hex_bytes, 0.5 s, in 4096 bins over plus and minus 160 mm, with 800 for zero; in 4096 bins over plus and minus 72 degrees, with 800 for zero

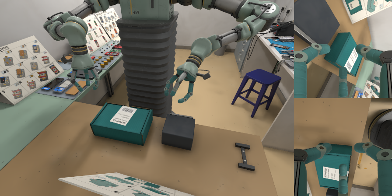R -288 384 604, -3 99 -13, 69 12 71, 50, tips 0 -33 147, 28 16 147, -28 17 147. L 92 390 520, -55 59 -59, -17 -77 -61, 56, tips 0 36 147, 31 -18 147, -31 -18 147. Base. Camera 555, -3 61 79, 100 4 0

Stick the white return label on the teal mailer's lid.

8307E57F88027FD810A548008008008008008008008008008078008028008008009C4800800800800800800800800800800800800
